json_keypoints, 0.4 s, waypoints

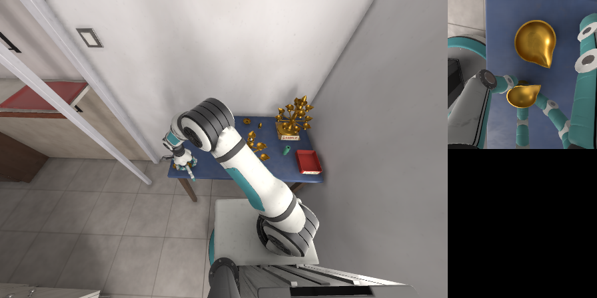R 431 399 29, -1 -10 -99, 70 -72 6, 33, tips 0 -24 147, 104 -34 137, 14 19 146, -15 21 147, -102 -33 138. Base. Camera 13 189 845, 55 -1 -84, -1 -100 0
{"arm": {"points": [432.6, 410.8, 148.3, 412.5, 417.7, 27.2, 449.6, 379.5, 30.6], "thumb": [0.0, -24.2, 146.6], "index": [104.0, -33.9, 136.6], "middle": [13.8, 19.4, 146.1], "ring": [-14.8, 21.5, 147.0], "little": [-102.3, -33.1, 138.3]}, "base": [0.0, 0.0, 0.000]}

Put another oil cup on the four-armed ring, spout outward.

{"arm": {"points": [448.6, 390.0, 187.9, 433.4, 390.9, 67.3, 461.6, 364.5, 69.8], "thumb": [0.0, -15.3, 143.0], "index": [96.5, -31.4, 141.7], "middle": [11.0, 14.3, 143.5], "ring": [-10.8, 11.9, 143.6], "little": [-100.6, -32.9, 139.8]}, "base": [0.0, -0.1, 0.000]}
